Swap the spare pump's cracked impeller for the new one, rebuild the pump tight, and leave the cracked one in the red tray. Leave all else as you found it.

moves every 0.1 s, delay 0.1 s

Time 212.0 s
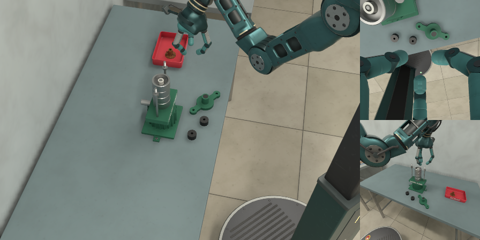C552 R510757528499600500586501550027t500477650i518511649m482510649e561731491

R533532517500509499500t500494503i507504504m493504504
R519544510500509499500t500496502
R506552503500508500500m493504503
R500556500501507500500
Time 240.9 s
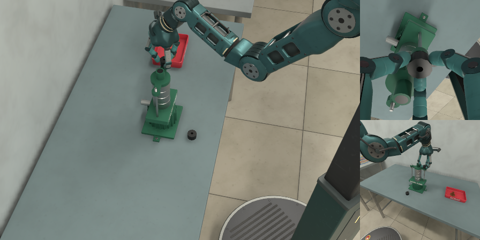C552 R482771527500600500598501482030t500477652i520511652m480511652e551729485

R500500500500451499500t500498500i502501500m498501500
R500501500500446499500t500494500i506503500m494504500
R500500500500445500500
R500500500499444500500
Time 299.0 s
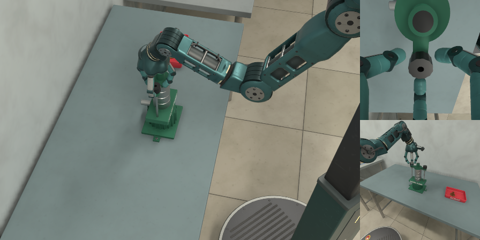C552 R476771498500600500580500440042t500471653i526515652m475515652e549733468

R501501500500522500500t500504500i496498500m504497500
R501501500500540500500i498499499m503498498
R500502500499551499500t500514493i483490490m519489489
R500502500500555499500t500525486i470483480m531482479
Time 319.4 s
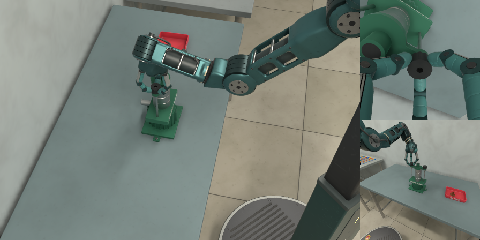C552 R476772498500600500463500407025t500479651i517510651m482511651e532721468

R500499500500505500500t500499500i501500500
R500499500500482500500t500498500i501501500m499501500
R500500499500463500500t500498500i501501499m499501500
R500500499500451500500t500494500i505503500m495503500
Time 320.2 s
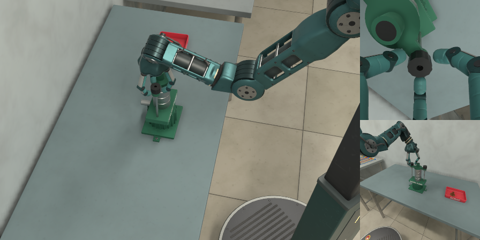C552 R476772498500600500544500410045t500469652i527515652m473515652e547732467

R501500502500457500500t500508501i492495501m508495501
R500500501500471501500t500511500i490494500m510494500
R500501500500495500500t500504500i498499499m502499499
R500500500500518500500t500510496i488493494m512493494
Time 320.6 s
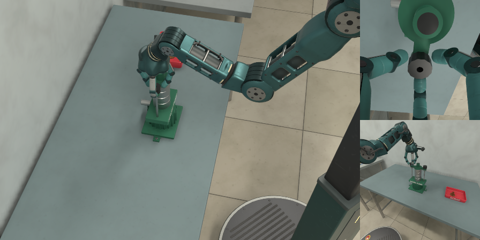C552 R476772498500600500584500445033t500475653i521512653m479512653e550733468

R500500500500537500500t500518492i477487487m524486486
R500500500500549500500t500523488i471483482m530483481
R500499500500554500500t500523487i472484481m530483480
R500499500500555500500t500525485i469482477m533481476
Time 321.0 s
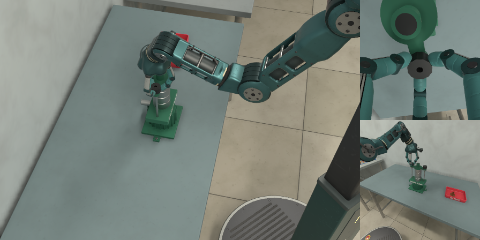C552 R476772498500600500540500409025t500479651i518510651m481511651e544730466

R500499500500555499500t500528483i466480474m536479473
R500499500500553499500t500523488i472484481m530483480
R500499500501543500500t500508497i490494495m511494495
R500499501501529500500t500499500i501500500m499500500
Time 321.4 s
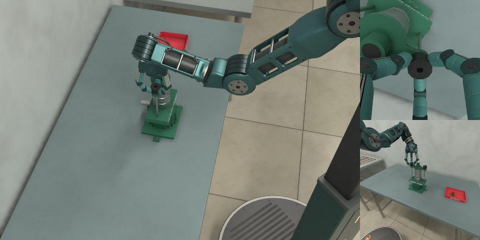C552 R476772498500600499471500404025t500480651i518510651m482511651e535723467

R500499500500505500500t500498500m499501500
R500499499499482500500t500498500i501501500m499501500
R500500499499463500500t500498500i501501500m498501500
R500500500500451500500t500495500i505503500m495503500
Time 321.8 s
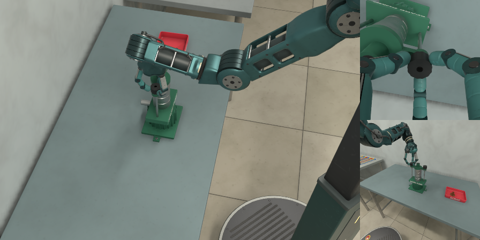C552 R476772498500600500466500406031t500476652i520512652m479512652e535724467

R500500500500446501500t500491500i508504500m494504500
R500500501500445501500
R501500501500445500500t500496501i504502501
R501500501501447500500t500502501i499499501m502499501
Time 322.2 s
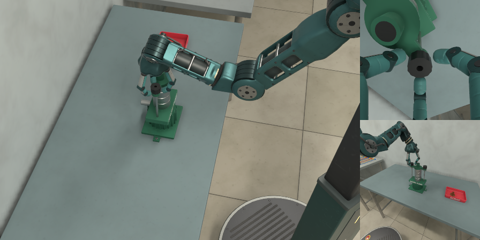C552 R476772498500600499535499406044t500469652i526515652m474515652e544730466

R501500501501457501500t500509501i493496501m507496501
R500500501500471501500t500512500i490494500m510494500
R500500500500495500500t500507500i495497500m505497500
R500500500500518500500t500510496i488493495m512493495
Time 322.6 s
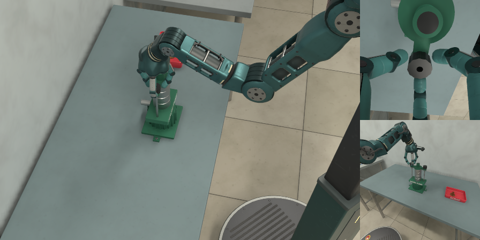C552 R476772498500600500584500446030t500477653i520512653m479512653e550733468

R500500500500537500500t500519490i477487486m525486485
R500500500499549500500t500523487i472484481m530483480
R500500500500554500500t500524487i472484481m530483479
R500499500500555499500t500526485i469482477m533481475
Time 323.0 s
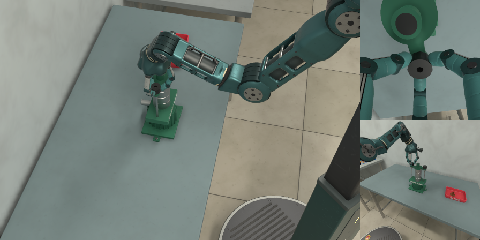C552 R476772498500600499550500413025t500479652i518510651m481511652e546731467

R500499500500555499500t500528483i466480474m536479472
R500499500500553500500t500523487i472484480m530483479
R500499500501543500500t500508497i489494495m511494495
R500499500501531500500t500499500i501500500m499500500
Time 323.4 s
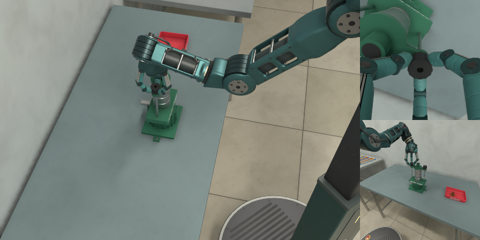C552 R476772498500600499471499404025t500480651i518510651m482511652e535723467

R500499501500517500500t500498500m499501500
R500499501t500498500i501501500m499501500
Rt500498500i501501500m499501500
Rt500495500i505503500m495503500
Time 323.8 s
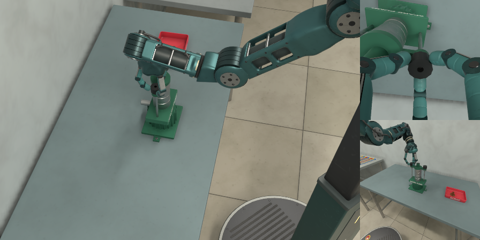C552 R476772498500600500444500417030t500477652i520512652m479512652e530719469

Rt500492500i508505500m492504500
Ri507504500m494504500
hold
R500499499
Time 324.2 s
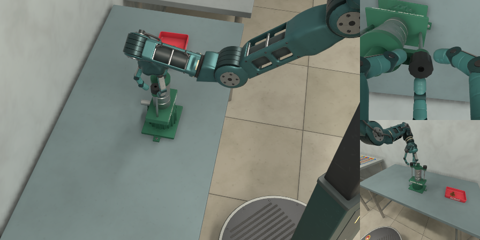C552 R476772498500600500445500417044t500470652i526515652m473515652e530719469

hold
R501500500t500499501i500500501
hold
hold
R500500499500489500500
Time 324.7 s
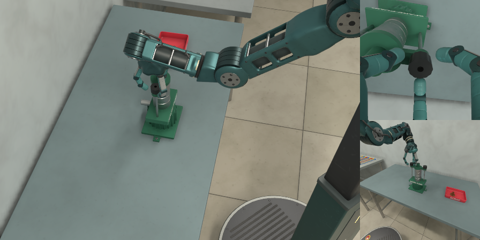C552 R476772498500600500445500417048t500468653i528516653m472516652e531719469

R500500498500476500500
R500500498500462500500
R500500500500451500500
R500501501500446500500t500499500
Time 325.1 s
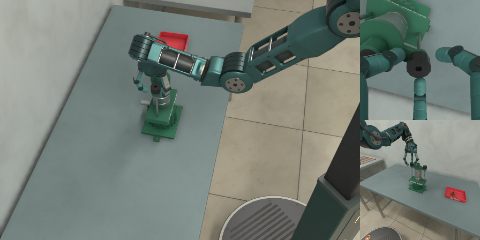C552 R476771497500600500475500403047t500469653i528516653m472516652e535724467

R501501502500445500500
R501500502500445500500
R501500501500448501500t500503500i497498500m502499500
R500500501500457501500t500509500i492495500m507496500
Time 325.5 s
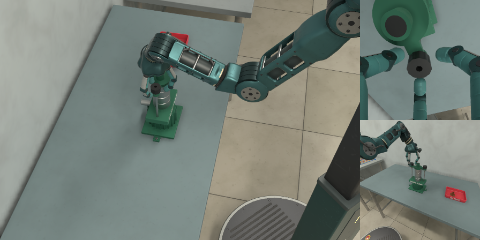C552 R476772498501600500562500421048t500468653i528516653m472516652e549733467

R500500501500471500500t500512500i489494500m510494500
R500500500500495500500t500511500i490494500m510494500
R500500500500518500500t500505498i493496497m506497498
R501501500500537500500t500514492i483490489m517490490
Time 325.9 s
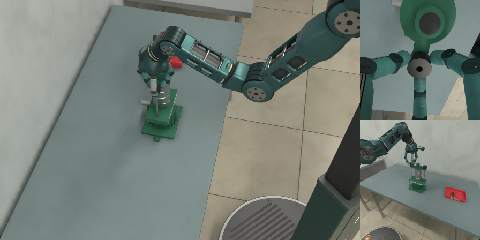C552 R476772498500600500580500440028t500478653i519511653m480512653e550733468

R501501499500549500500t500524486i471483479m529483480
R500500500500554500500t500522488i474485482m527485482
R500499500500555500500t500526485i470483478m530482478
R500499500500555499500t500528483i467481474m534480474
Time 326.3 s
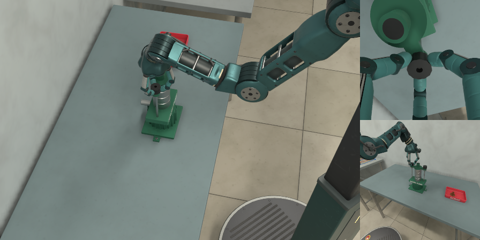C552 R476772498500600499521499402025t500479651i517510651m481511651e541728466

R500499500500553499500t500523488i472484481m528484481
R500498500500543500500t500508497i490494495m510494495
R500498500501529500500t500499500i501500500m499500500
R500499500500505500500t500498500i501501500m499501500
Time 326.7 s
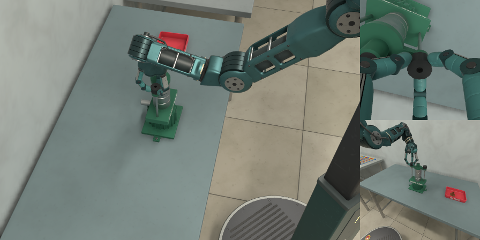C552 R476772498500600500453500412026t500479651i518510651m481511651e531720468

R500499500500482500500t500498500i501501500m499501500
R500499499500463500500t500498500i501501500m498501500
R500500499500451500500t500494500i505503500m495503500
R501500500500446500500t500492500i508505500m494504500
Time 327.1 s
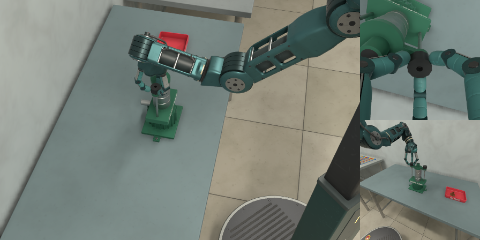C552 R476772497500600500484500401032t500475652i520512652m479512652e538726466

R501500501500445500500t500492500
R501500501500445500500t500496501m497502501
R501500501500447500500t500502501i498499501m501499501
R500500502500457501500t500509501i492495501m507496501
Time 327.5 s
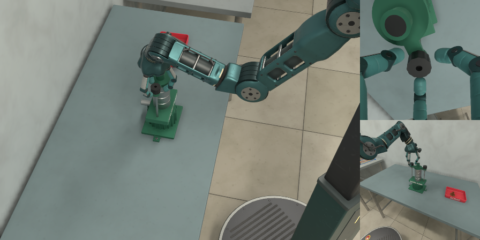C552 R476772498501600500562499421047t500467652i527516652m473516652e549733467

R500500501500471501500t500512500i491495500m510494500
R500501500500495500500t500507500i495497500m505497500
R500500500500518500500t500510496i488493495m512493495
R501500500500537500500t500520489i475486485m526485484
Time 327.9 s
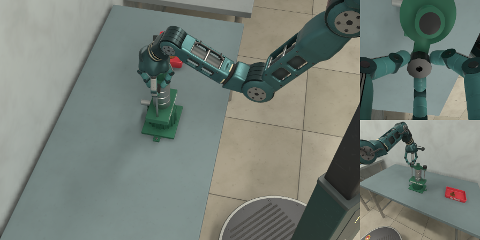C552 R476772498500600500580500440030t500477653i520511652m480512653e550733468

R501500500500549500500t500528483i467481475m534480474
R500500500500554500500t500524487i472484481m530483479
R500499500500555499500t500526485i470483478m533481476
R500499500500555499500t500528483i467481474m535479472
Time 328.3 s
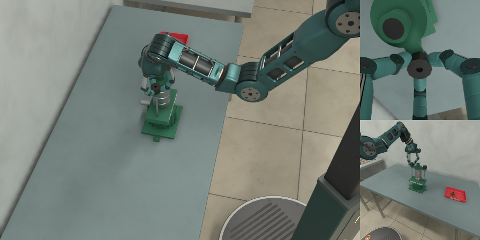C552 R476772498500600499521500402025t500479651i517510651m482511652e541728466

R500499500500553500500t500523488i472484481m529483480
R500499500501543500500t500508497i490494495m511494495
R500499501501529500500t500499500i501500500m499500500
R500499500500505500500t500498500
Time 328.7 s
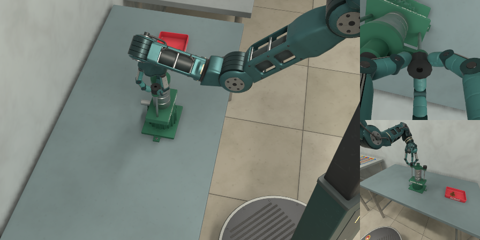C552 R476772498500600500453500412026t500478652i518510651m481511652e531720468

R500499499499482500500t500498500i501501500m499501500
R500500499499463500500t500498500i501501500m499501500
R500500500500451500500t500495500i505503500m495503500
R501500500500446500500t500492500i508504500m493504500
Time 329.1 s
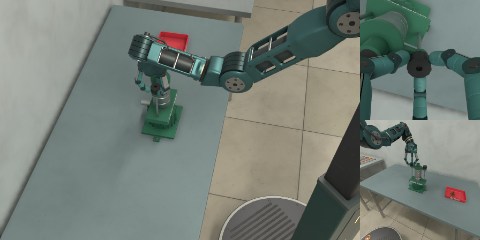C552 R476772498500600499484499401031t500475652i520512652m479512652e538726466

R501500501500445500500
R501500501500445501500
R501500501500447501500t500503501i498499501m502499501
R500500501500457501500t500509501i492496501m508495501
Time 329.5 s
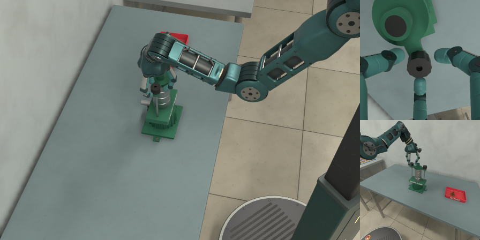C552 R476772498500600500561499421046t500468652i527516652m473516652e549733467

R500500501501471501500t500511500i491495500m510494500
R500500500500495500500t500504499i498499499m502499499
R500500500500518500500t500510496i488493495m512493494
R500500500500537500500t500520490i477487486m524486485
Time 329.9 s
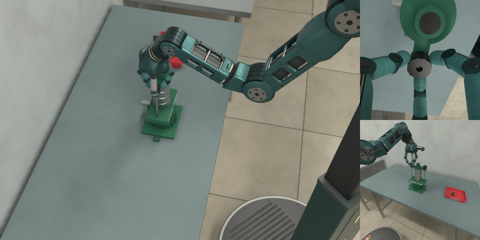C552 R476772498500600500580500440031t500476652i520512652m479512653e550733468

R501500500500549499500t500529484i467481476m535480475
R500500500500554500500t500524487i472484481m530483480
R500499500500555500500t500527485i469482478m533481477
R500499500500555500500t500529483i466480474m535479473
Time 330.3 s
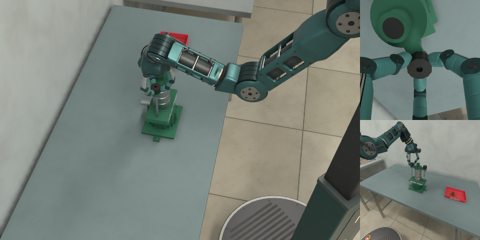C552 R476772498500600500521500402025t500479651i517510651m482511651e541728466

R500499500500553500500t500524487i472484481m529483480
R500499500500543500500t500508497i490494495m511494495
R501499501500529499500t500499500i501500500m499500500
R501499500500505499500t500498500
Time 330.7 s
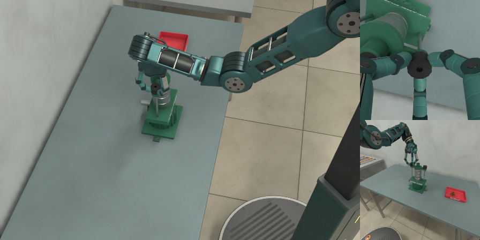C552 R476772498500600500453500412026t500479651i518510651m481511651e531720468

R500499499500482500500t500498500i501501500m499501500
R500500499500463500500t500498500i501501500m499501500
R501500499500451500500t500495500i505503500m495503500
R501500500500446500500t500492500i507504500m493504500
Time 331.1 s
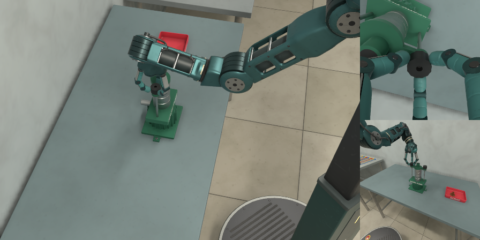C552 R476772498501600500484500401032t500475652i520512651m479512652e538726466

R500500501500445501500t500492500i507504501
R500500501500445501500t500496500
R501500501500447500500t500502501i499499501m502499501
R501500502500457500500t500509501i493496501m508496501
